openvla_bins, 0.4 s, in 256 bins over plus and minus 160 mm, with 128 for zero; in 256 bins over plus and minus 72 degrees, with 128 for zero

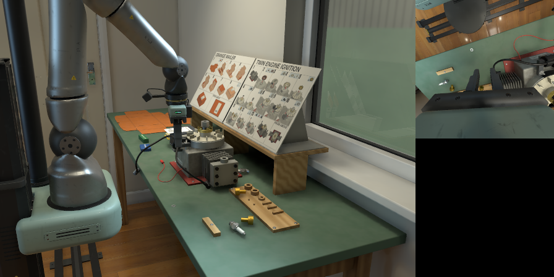R -93 10 1173, 1 96 30, -16 -29 94, 24. Base. Camera 539, 0 -96 -29

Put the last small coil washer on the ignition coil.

125 136 90 128 133 129 57 128 128 128
